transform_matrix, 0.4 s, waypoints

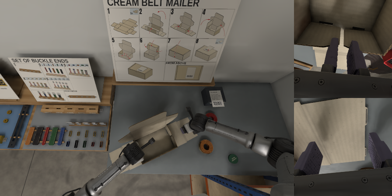R 305 -291 31, -1 3 -100, 28 -96 -3, 83. L 206 50 84, -1 -1 -100, -96 -27 1, 19. Base. Head -8 69. Camera 215 -8 887, 36 -5 -93, -14 -99 0
right matrix: 0.961 0.277 -0.006 0.305 0.277 -0.960 0.033 -0.291 0.004 -0.033 -0.999 0.031; gripper: 0.083
left matrix: 0.267 -0.964 -0.007 0.206 -0.964 -0.267 -0.008 0.050 0.006 0.009 -1.000 0.084; gripper: 0.019
base: 0.000 0.000 0.000
head: -0.140 1.200

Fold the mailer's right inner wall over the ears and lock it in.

right matrix: 0.961 0.277 -0.006 0.304 0.277 -0.960 0.033 -0.291 0.004 -0.033 -0.999 0.020
left matrix: 0.268 -0.963 0.005 0.207 -0.963 -0.268 -0.004 0.051 0.005 -0.004 -1.000 0.079; gripper: 0.020
